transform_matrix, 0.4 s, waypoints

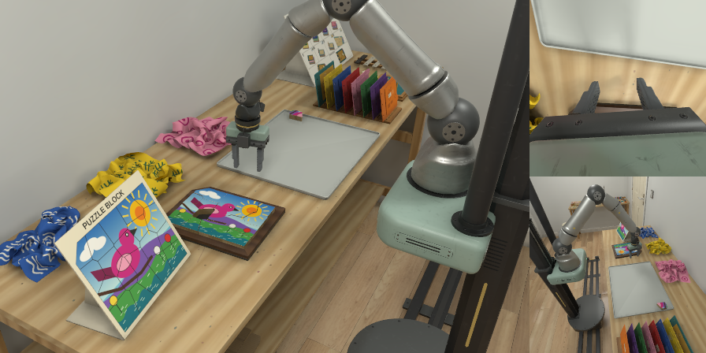R 549 89 865, 0 0 -100, -97 -23 0, 58. Base. Camera -132 1209 1651, 41 -74 -53, -87 -49 1
matrix: 0.228 -0.974 -0.004 0.549 -0.974 -0.228 0.003 0.089 -0.004 0.003 -1.000 0.865; gripper: 0.058
base: 0.000 0.000 0.000

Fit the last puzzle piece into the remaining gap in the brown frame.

matrix: 0.300 -0.954 -0.002 0.573 -0.954 -0.300 -0.001 -0.053 0.000 0.002 -1.000 0.865
